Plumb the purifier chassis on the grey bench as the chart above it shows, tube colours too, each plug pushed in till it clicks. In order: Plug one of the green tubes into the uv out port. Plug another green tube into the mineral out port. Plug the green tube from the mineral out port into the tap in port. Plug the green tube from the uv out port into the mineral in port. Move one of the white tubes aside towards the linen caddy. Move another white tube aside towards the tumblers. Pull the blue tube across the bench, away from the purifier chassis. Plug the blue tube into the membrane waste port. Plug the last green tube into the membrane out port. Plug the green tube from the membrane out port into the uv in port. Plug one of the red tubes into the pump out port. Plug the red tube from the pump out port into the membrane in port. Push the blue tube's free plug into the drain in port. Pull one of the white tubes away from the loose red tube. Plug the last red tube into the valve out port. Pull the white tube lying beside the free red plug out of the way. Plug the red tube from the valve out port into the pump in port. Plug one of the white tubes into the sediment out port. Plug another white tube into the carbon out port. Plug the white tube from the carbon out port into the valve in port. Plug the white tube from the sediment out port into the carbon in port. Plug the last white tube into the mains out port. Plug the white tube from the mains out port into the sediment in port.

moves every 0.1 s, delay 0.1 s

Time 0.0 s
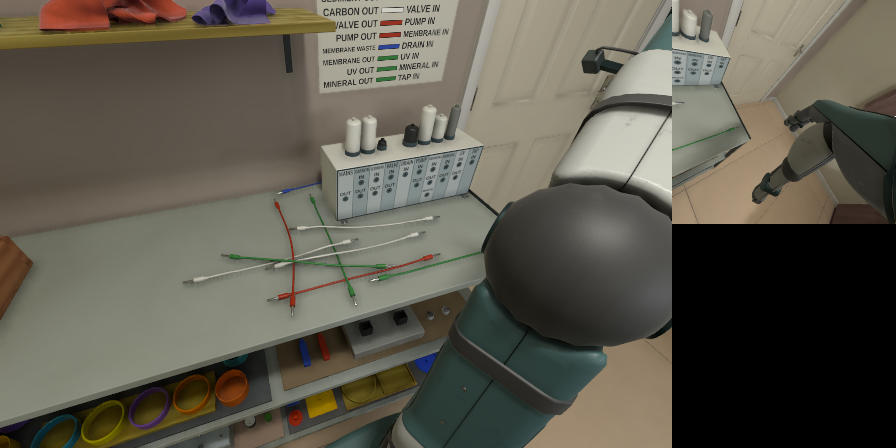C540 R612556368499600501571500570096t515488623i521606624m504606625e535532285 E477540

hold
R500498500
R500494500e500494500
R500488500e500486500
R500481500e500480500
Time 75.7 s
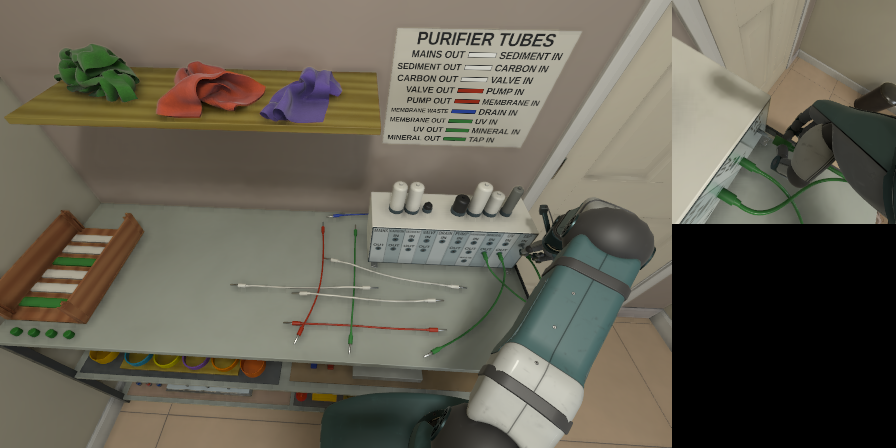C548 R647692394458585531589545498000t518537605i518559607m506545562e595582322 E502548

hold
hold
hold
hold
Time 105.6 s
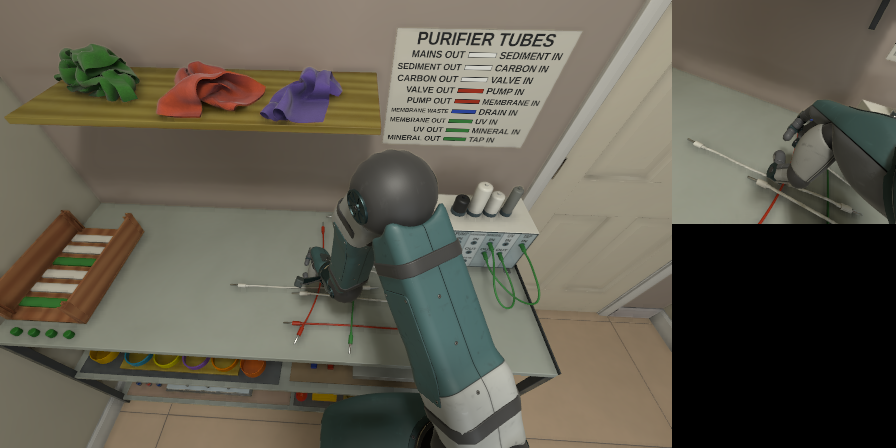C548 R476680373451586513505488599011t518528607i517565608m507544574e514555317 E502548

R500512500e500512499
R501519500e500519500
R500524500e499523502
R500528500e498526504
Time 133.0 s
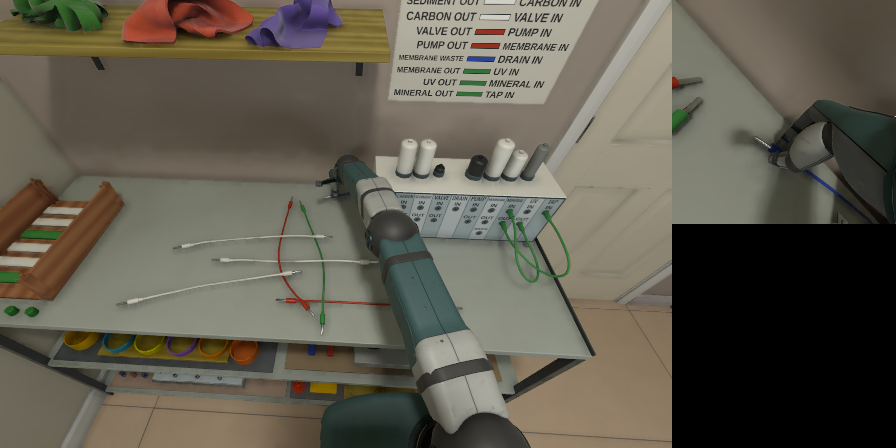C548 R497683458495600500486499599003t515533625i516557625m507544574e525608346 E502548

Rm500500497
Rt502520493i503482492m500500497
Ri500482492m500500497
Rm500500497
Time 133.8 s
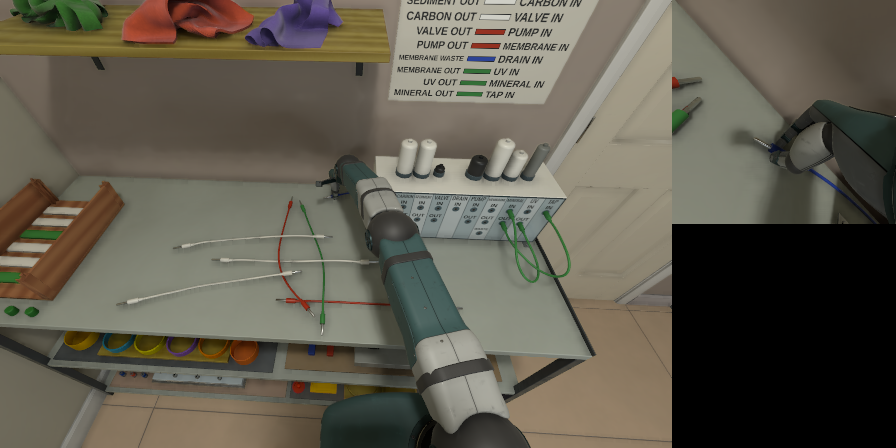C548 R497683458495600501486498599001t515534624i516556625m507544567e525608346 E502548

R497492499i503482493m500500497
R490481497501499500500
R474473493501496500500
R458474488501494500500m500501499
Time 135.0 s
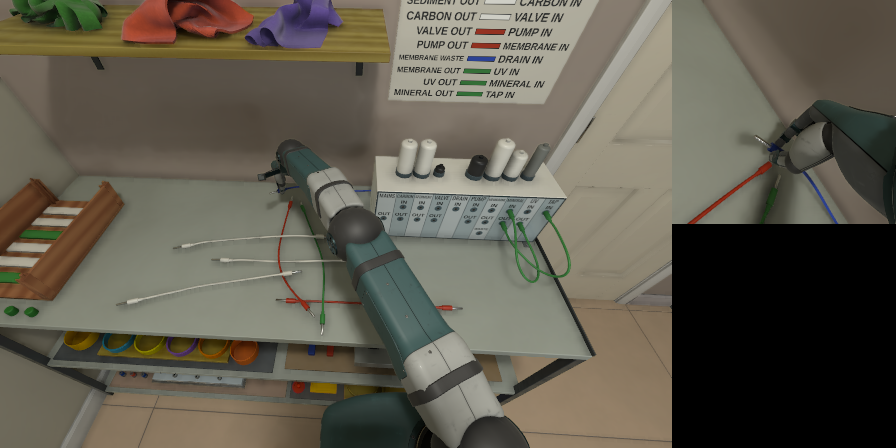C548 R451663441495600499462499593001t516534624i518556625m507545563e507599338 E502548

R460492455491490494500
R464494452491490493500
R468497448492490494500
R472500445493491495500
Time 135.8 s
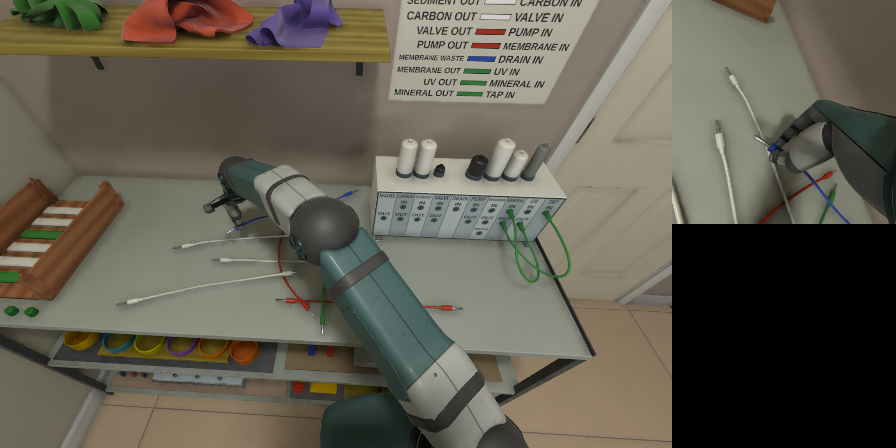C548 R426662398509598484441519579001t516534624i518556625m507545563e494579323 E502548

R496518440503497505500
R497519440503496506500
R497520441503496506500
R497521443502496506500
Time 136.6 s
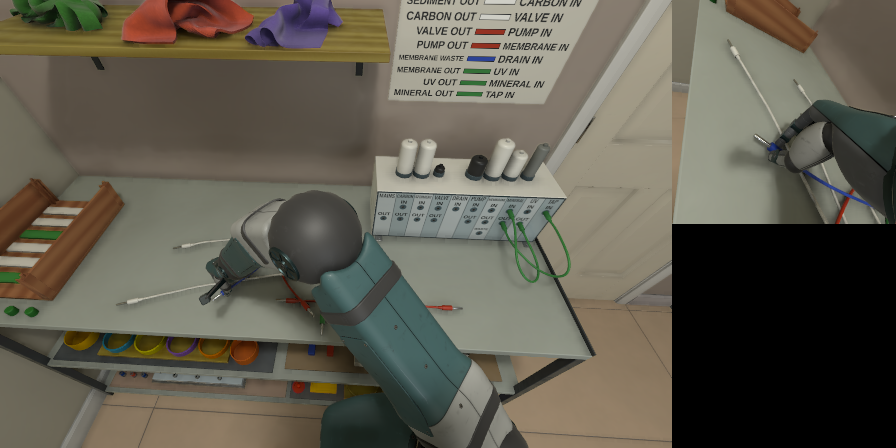C548 R424679356496600492431503573001t517534624i518556625m507545563e493559305 E502548

R499512496
hold
hold
hold
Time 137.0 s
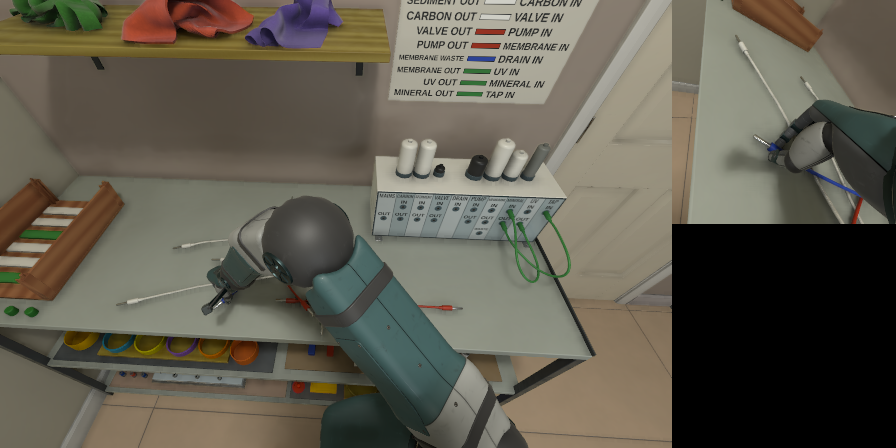C548 R423683354495600492431502572001t517534624i518556625m507545563e491561305 E502548

Rt502514495i501486494
Rt501505499i500495499
Rt500499500i500501500
Rt500497500i500503500
Rt500495500i500505500
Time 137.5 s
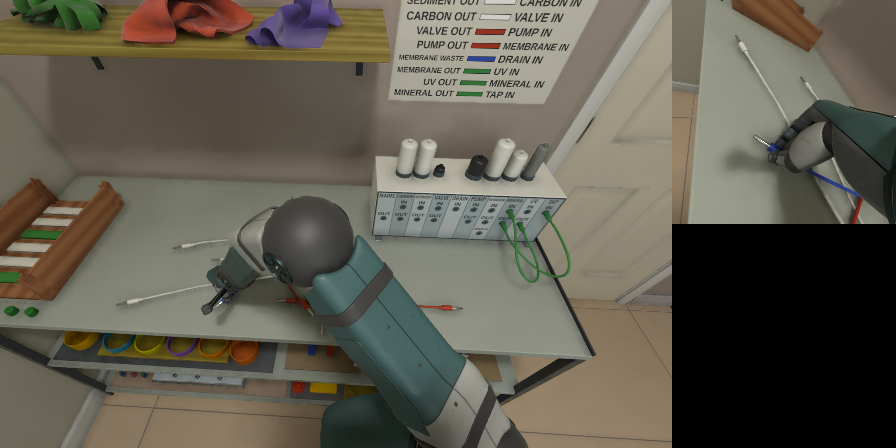C548 R423683354495600492431503572003t517533624i517558626m507545563e491561305 E502548

Rt499483499i499518499m500499505
Rt499483500i499519500m500499506
Rt499488500i499514500m500500506
Rt499496500i499505500m499500506
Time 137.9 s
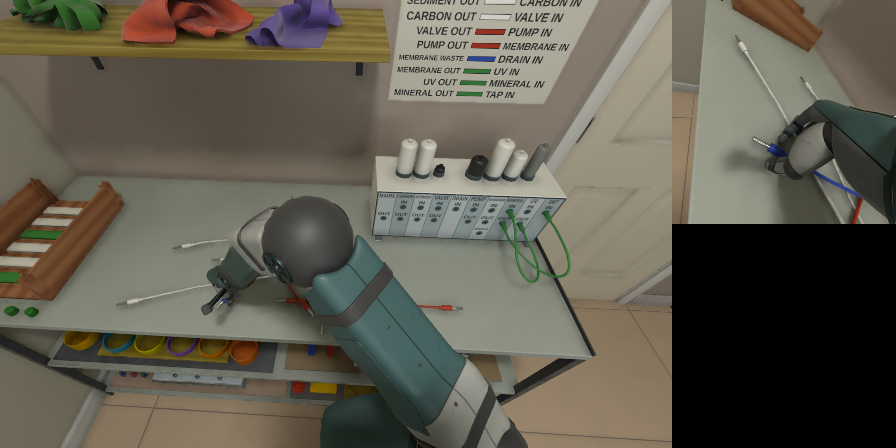C548 R423683354495600492431503572023t516520624i517572625m507544567e491561305 E502548

Rm499500505
Rm500499504
hold
Rm500500501
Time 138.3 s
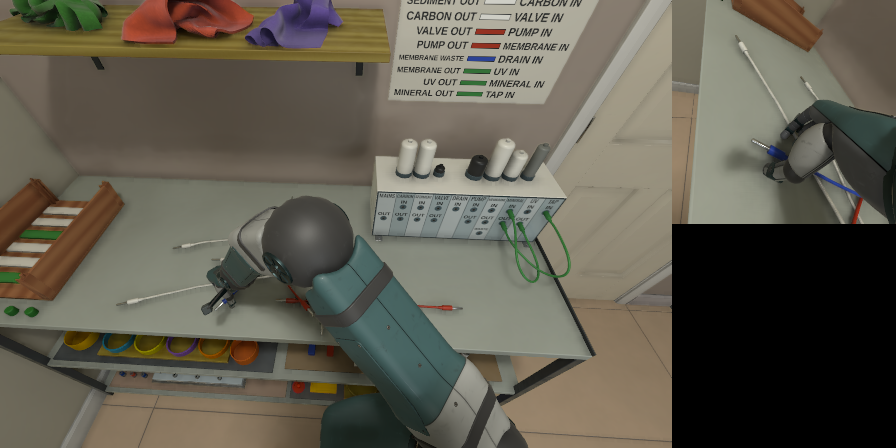C548 R423683354495600492431503572030t516516624i516577626m506544573e491561305 E502548

hold
R500499500
R501491501
R504482502
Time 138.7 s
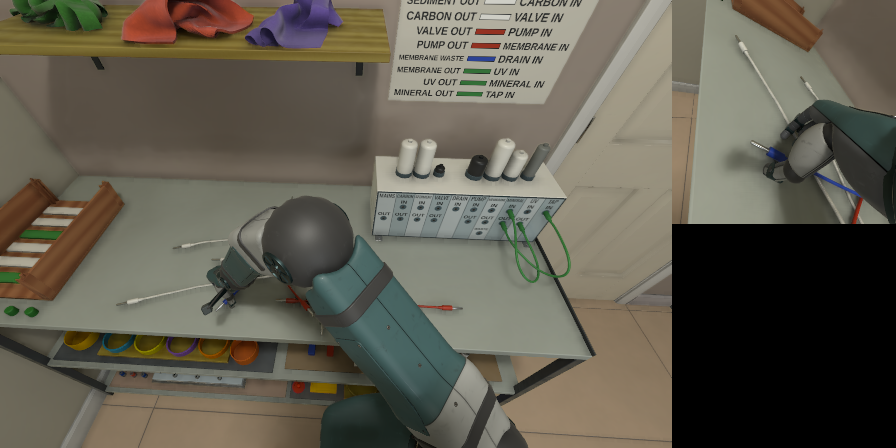C548 R423683354495600492431503572029t516516624i516577625m506544574e491561305 E502548

R516477508503500499500
R529477514505499498500
R537476519506499497500
R540476521506499497500
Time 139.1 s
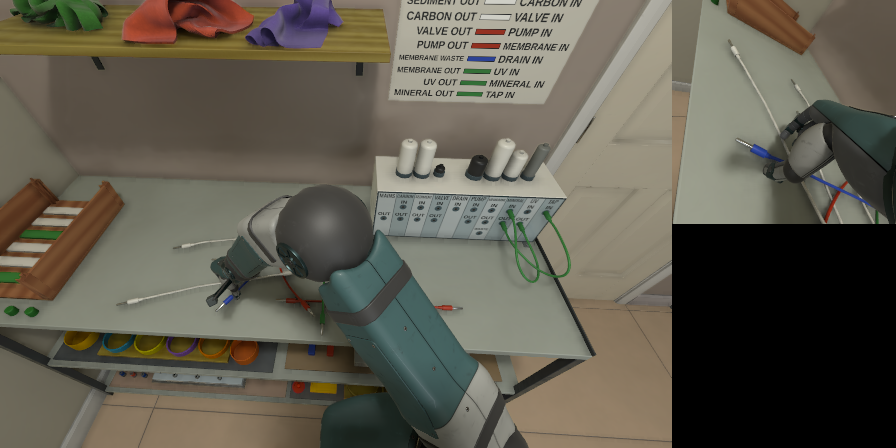C548 R429674358496600496431501572029t516516624i516577625m506544574e497555303 E502548

R541476522506499497500
R540477522506500496500
R537479519506500496500
R532483517505500497500
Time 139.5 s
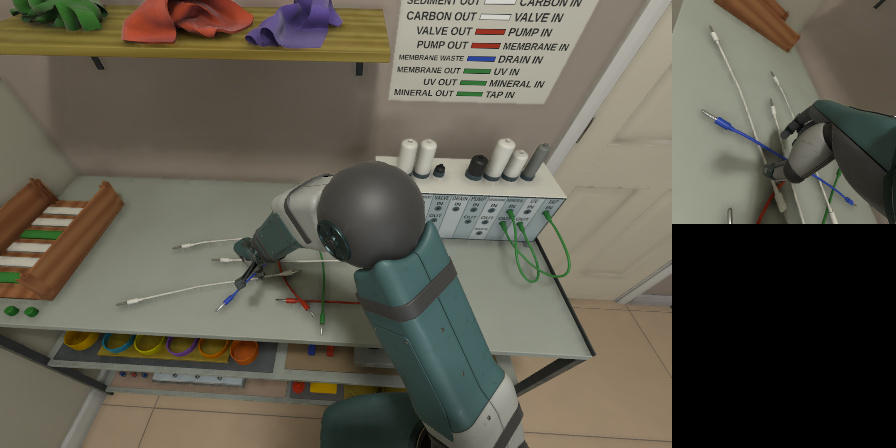C548 R446664366501600505430497571029t516516624i516577625m506544574e507547302 E502548

R524487513504500497500
R517491510
R510495506501500499500
hold
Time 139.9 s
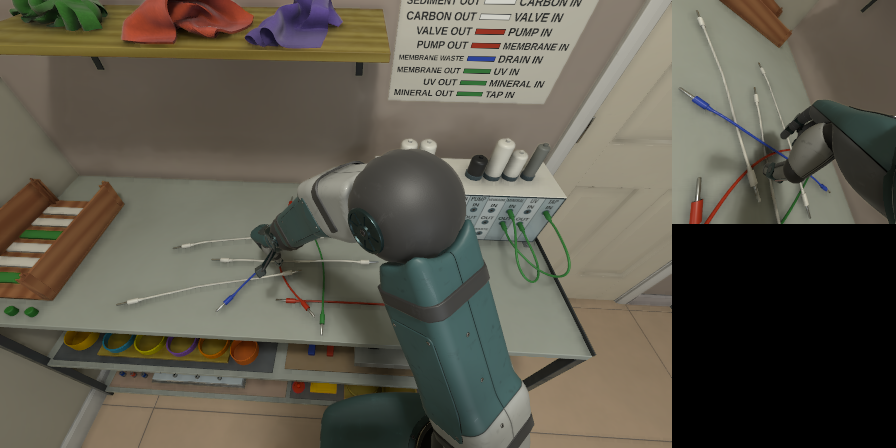C548 R456658372504599510430496571029t516516624i516577625m506544574e514543300 E502548

hold
hold
R500499500500500500500
hold
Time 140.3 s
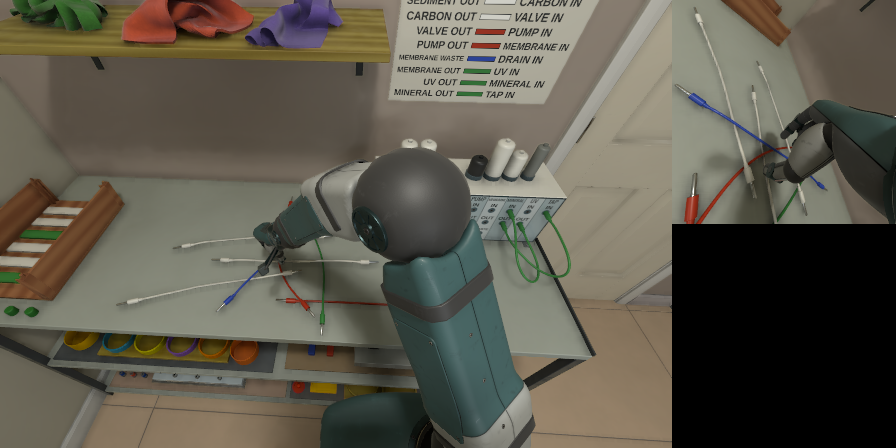C548 R457658373505599511430496571029t516516624i516577625m506544574e514543300 E502548

R500500500t500499500i500502500
Rt499493501i499509501
Rt499484501i499518500
Rt500477500i500524499
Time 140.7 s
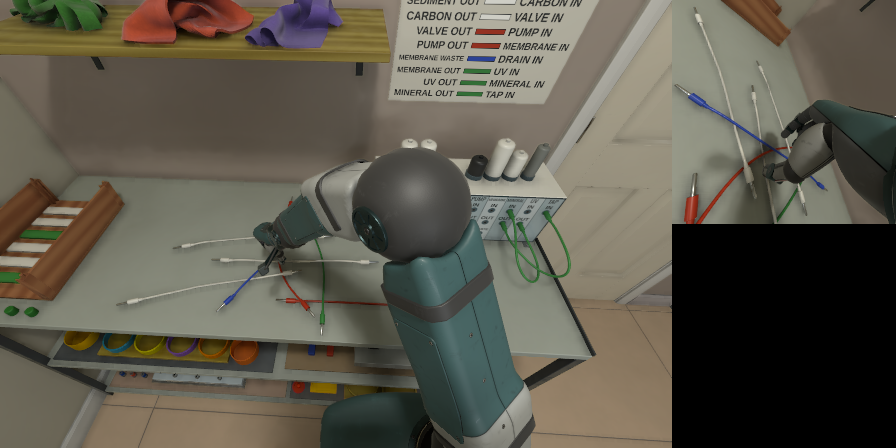C548 R457658373505599511430496571036t515512625i515583626m506544574e514543300 E502548

Rt500478498i500519497
Ri501511498
hold
hold
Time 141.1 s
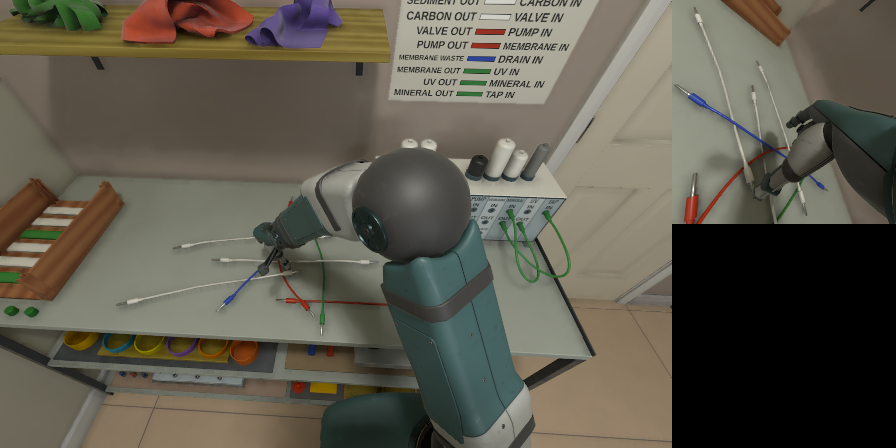C548 R457658373505599511430496571071t515489623i515606624m506544574e514543300 E502548

hold
R505502509501500499500t500515502i499489502
R510504517502500498500t501516500
R513506522503500498500t501514499i500487501
R513506522503500498500t500509493i500489493
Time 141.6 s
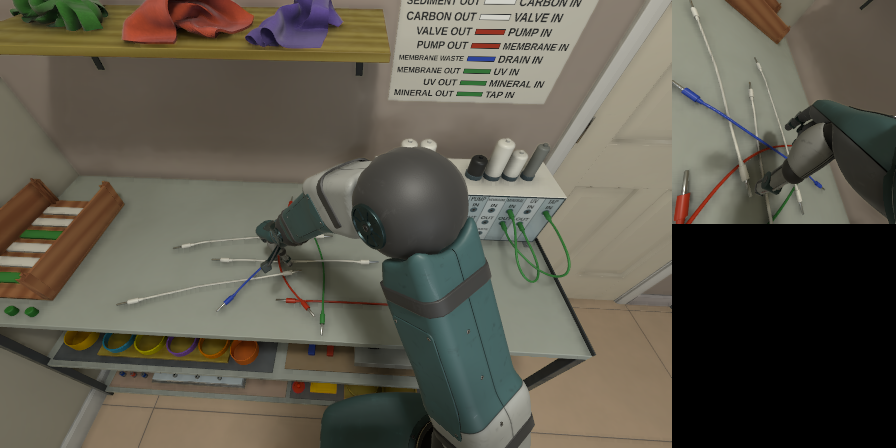C548 R459659376506599512430496571056t515499625i515597626m506544574e514544302 E502548

R513506522503500498500t500511486i500490490
R513506523503500498500t500511485i501488483
R513505523503500498500t501511488i501490487
R513505522503500497500t501512494i501490492
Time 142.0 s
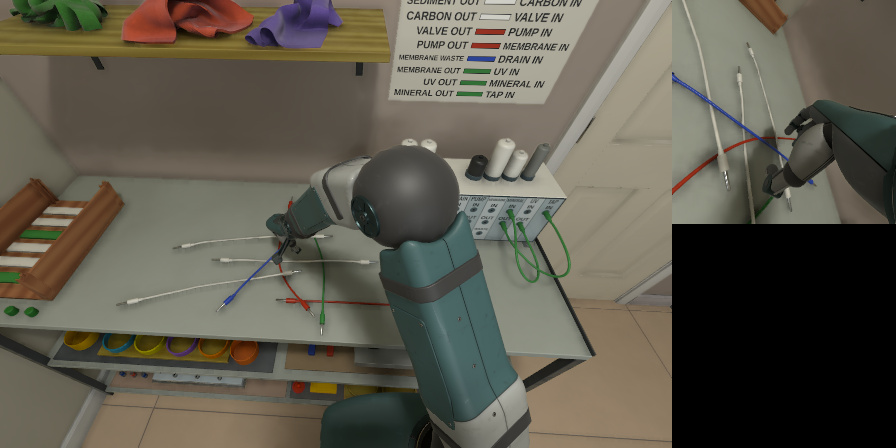C548 R464661385509598516430495571034t516513612i515582615m506544574e515547307 E502548

R513506522503500497500t501508498i501491498
R513506522503500497500t501507500i501495500
R513505522503500498500t500500499i500498499m500500499
R513506522503500498500t500498500i501496500m500500501
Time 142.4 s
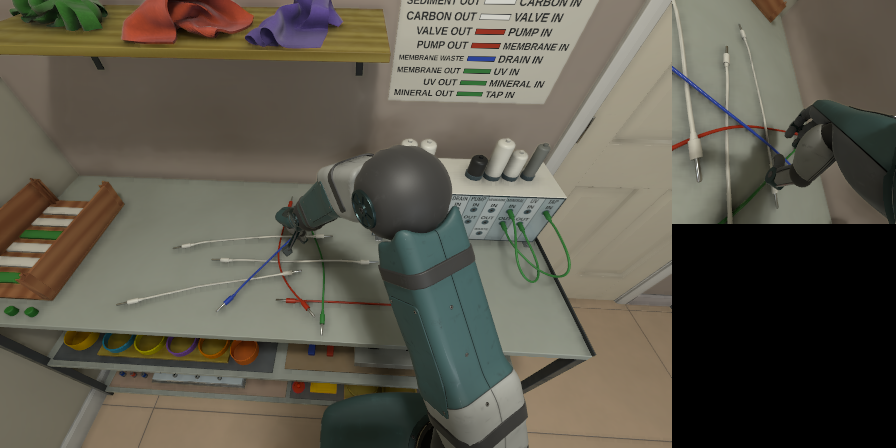C548 R469664395513597520429495571017t517524607i517570608m506544574e515550312 E502548

R513506522503500497500t500501500i500498500m500500501
R514506522503500497500t500501499i501494499m500500499
R513505522503499497500t500503500i500497500m501500500
R513506522503499497500t501503500i500500501m501500500
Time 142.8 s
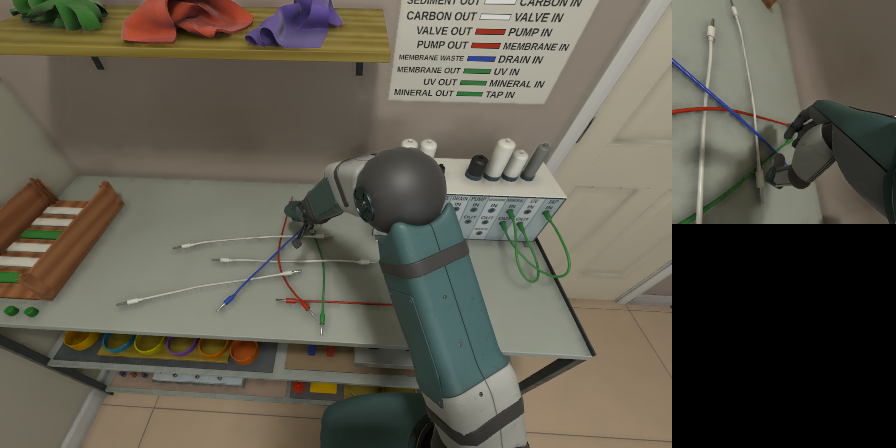C548 R475666404517596524429495570015t517525606i517567607m506544574e516554317 E502548

R513506522502500497500t500504499i500497499m500500499
R513506522502500497500t501503500i500499500m499500500
R513505522503499497500t500502499i501496499
R513505522503499497500t500499501i500501501m500500501
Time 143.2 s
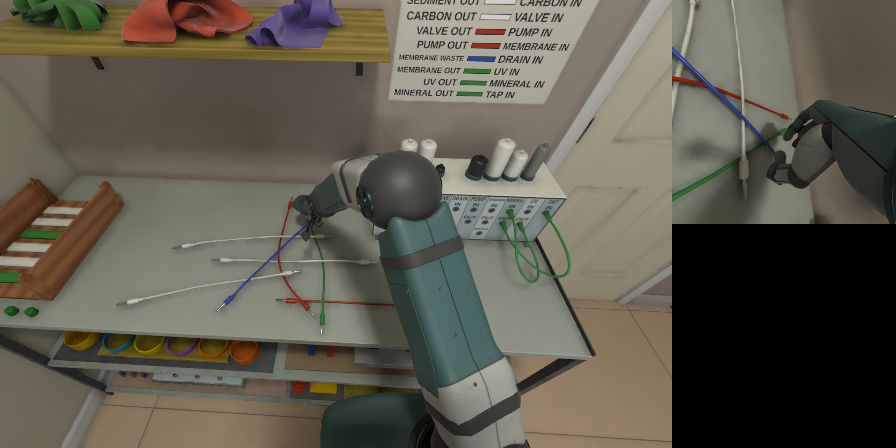C548 R480669413521594527428496570010t517529606i518564607m506543573e517559322 E502548

R513506522503499497500t500500501
R513506522503499497500
R513506521502499497500
R513506521502499497500
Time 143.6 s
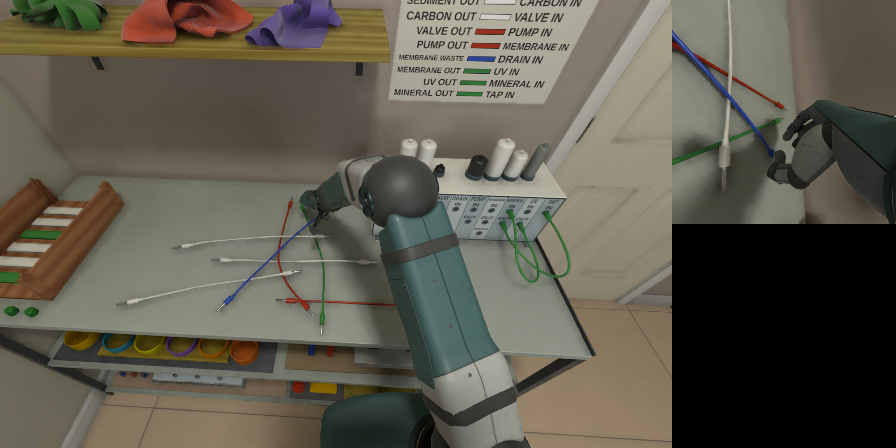C548 R485671423525592531427496569010t517529607i518565608m506543574e519564327 E502548

R513506522503499497500
R512506522503499497500
R511505520502499497500
R509504516
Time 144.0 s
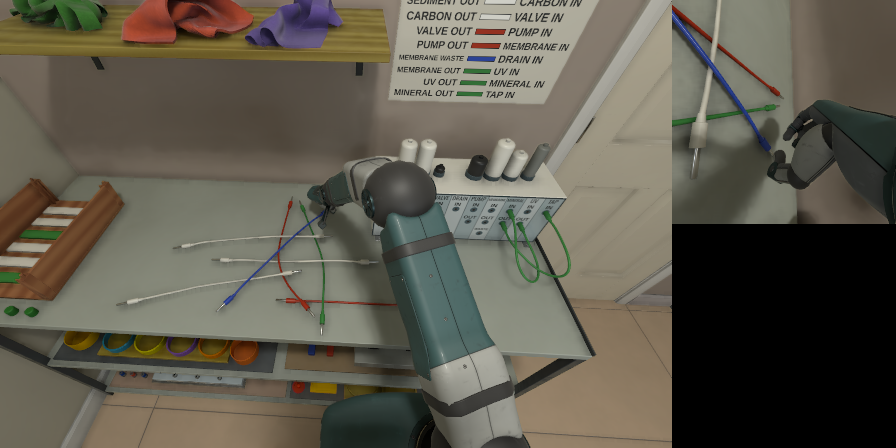C548 R491674432528590534426498568010t518529607i518565608m506543574e520570332 E502548

R506503509501500499500
R504501505
hold
hold
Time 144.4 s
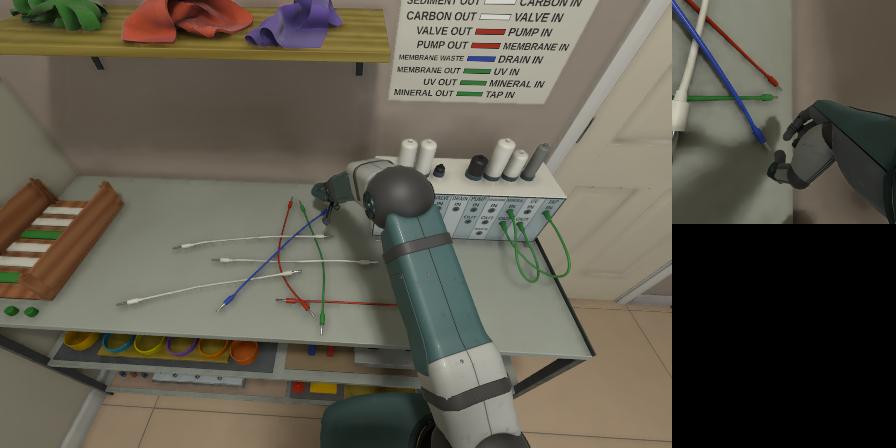C548 R493675437530589535426498567010t518529607i518565608m506543574e521573334 E502548

hold
R496509501503496498500
R492519503505493496500
R490524503505493495500
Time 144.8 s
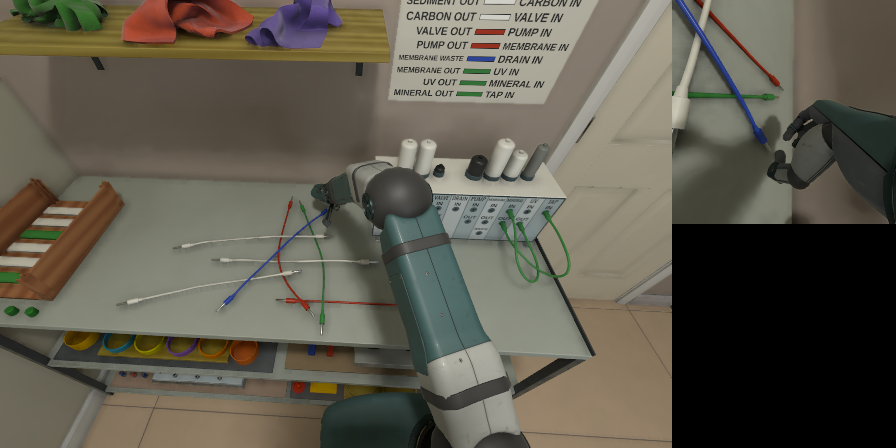C548 R492677437531587539424498565010t518529607i518565608m506543574e521574335 E502548

R492523502505494496500
R495518501
R497514501502498499500t500505500i500495500
R499508500
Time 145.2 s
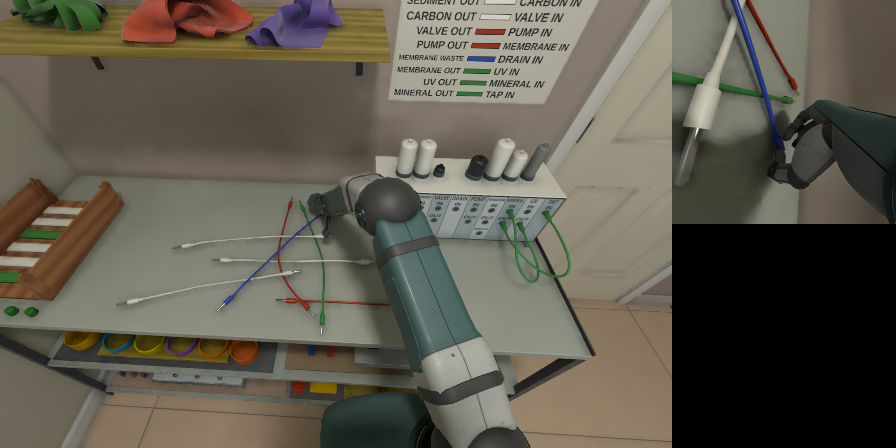C548 R490686439532583546420498559010t518529607i518565608m506543574e519581337 E502548

R500505499500500500500i500495500
Ri501495500
Ri501495500
Rt501500498i501497498
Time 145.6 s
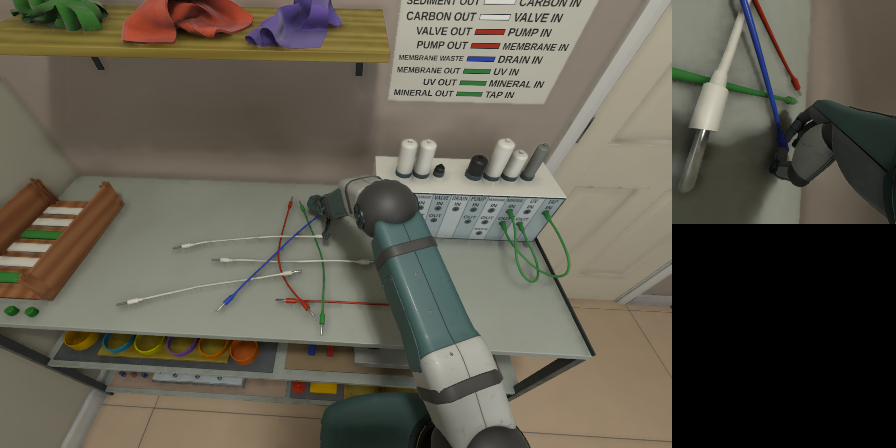C548 R490687439532583546419498559003t517534607i518560608m506543574e518583338 E502548

Rt502510494i502490494m500500497
Rt503518489i504483489
Rt503520488i504482488m500500497
Rt503521487i504480487m500500497
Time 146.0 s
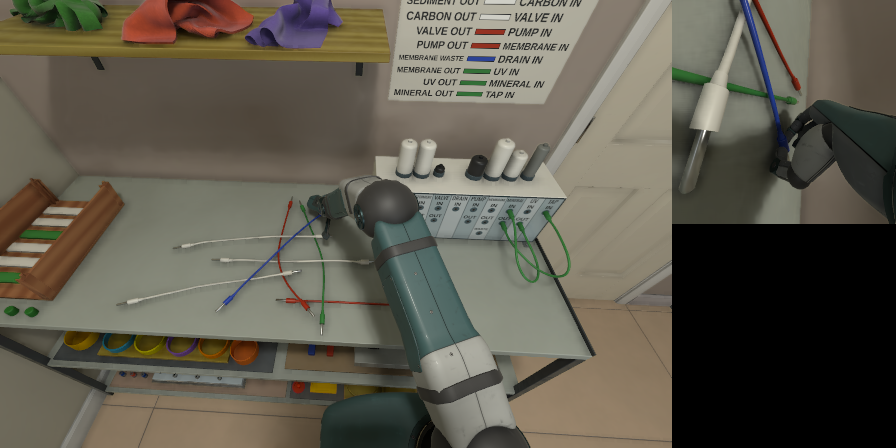C548 R490687439532583546419498559002t517534606i518558607m506544572e518583338 E502548

R501501499t503521487m500500497
R501492497500500500500m500500497
R503480493502500500500i504479486m500500497
R507466482507500502500t503520487i504481487m500500497
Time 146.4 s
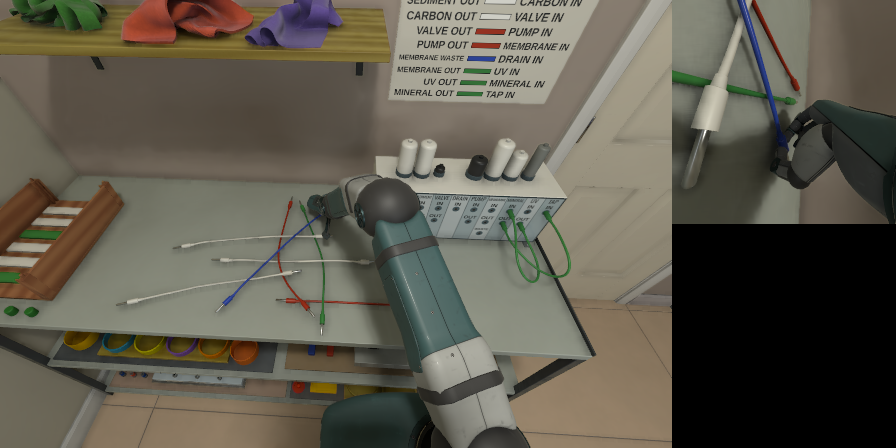C548 R490685438532583546419498559001t517534606i519558608m506544568e518582337 E502548

R512461469510500503500t502516490i503484490m500500497
R514460460513500503500t501512493i502488493m500500497
R516461457514499503500t502513492i503487492m500500497
R518463457513500502500t502515491i503485491m500501498
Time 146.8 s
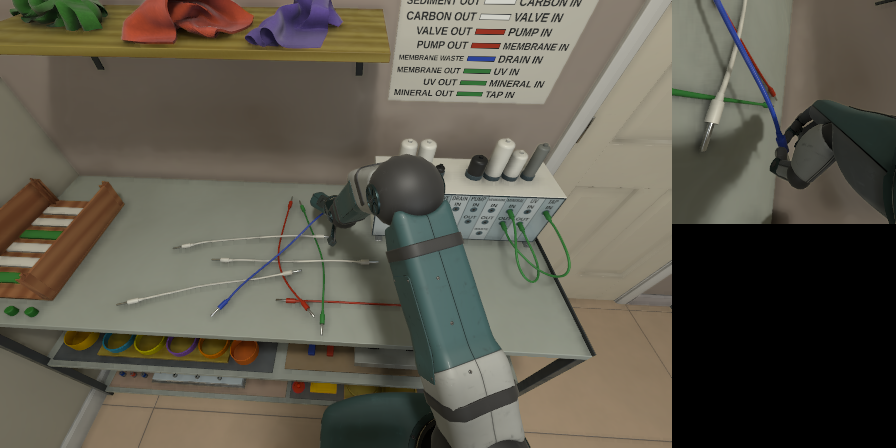C548 R494669425528576559419485557001t518535606i518558608m506544564e521565328 E502548

R521464457511500501500t502517490i504484489
R525465458509501500500t502519489i504482488m500501499
R529466460506501498500t502521487i504480486
R533467462503502496500
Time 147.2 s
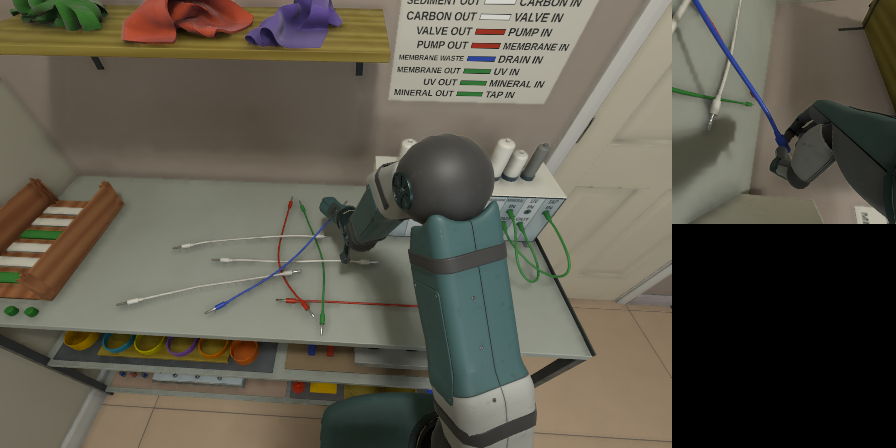C548 R503653408527566570420475554001t518535606i518557608m506545563e526549315 E502548

R536469464500503494500
R538470465498503493500
R540470466497504493500
R543472468496504492500
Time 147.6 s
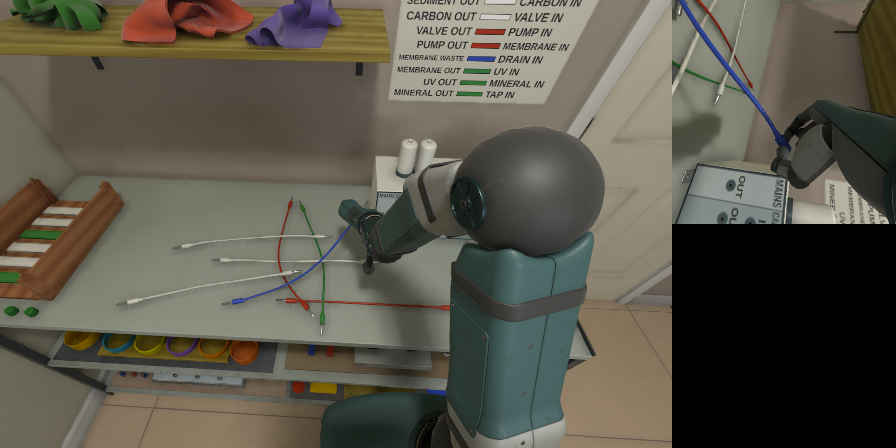C548 R517640392535563569420482557000t517536605i519557608m506545562e534537297 E502548

R546476471496505491500
R551482476496506490500
R555487481495507489500
R558494487494508488500
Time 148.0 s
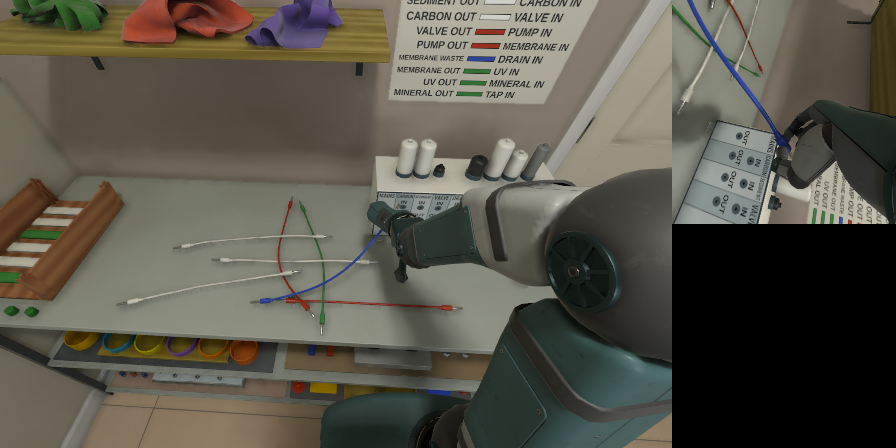C548 R536631380547561563422495563000t517536605i519557608m506545562e541530276 E502548

R560499492493508488500
R562501495492508488500
R563502495492508489500
R563503495492507489500
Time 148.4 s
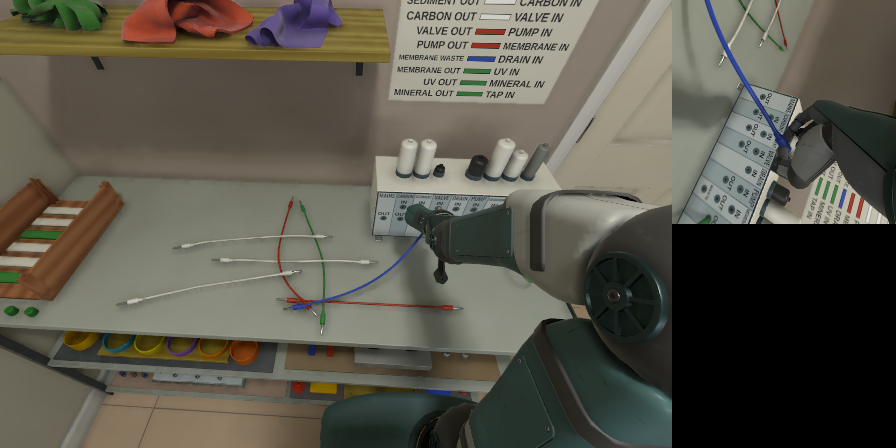C548 R560630376563558552430513570000t517536605i519557608m506545562e543529270 E502548

R562504495491506489500
R561509497487504489500t503519488i504480485
R559516499484501489500
R552526503480496489500
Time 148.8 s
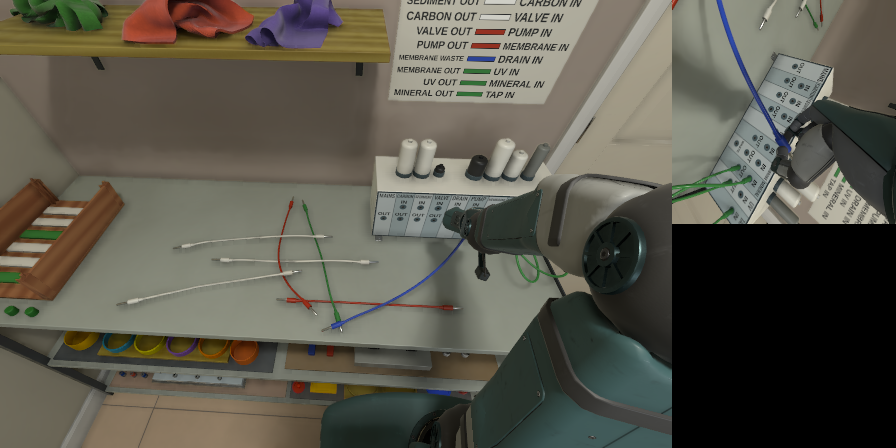C548 R584633374574554539438534570000t517536605i519557608m506545562e546530274 E502548

R544534505478491489500
R535539507476487491500
R528542508476484493500
R523544510477482495500
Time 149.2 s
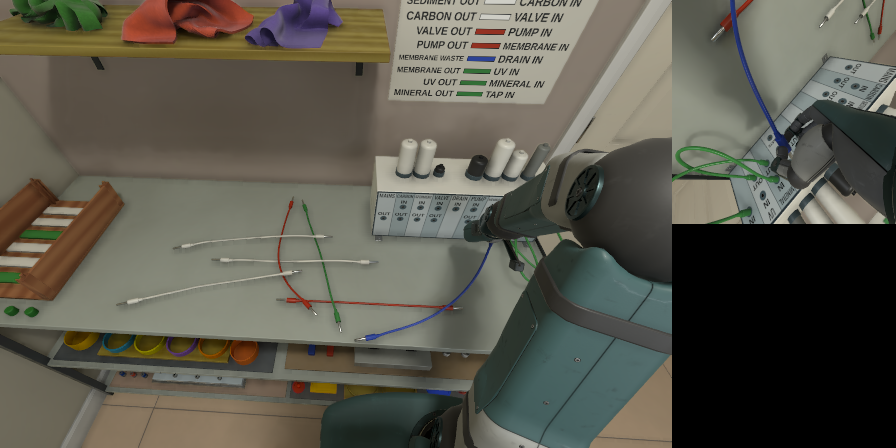C548 R600648376577555533436562545000t517536605i519557608m506545562e554534290 E502548

R521545512479482496500
R519546516483481496500
R517546520488480495500
R512540524494483495500
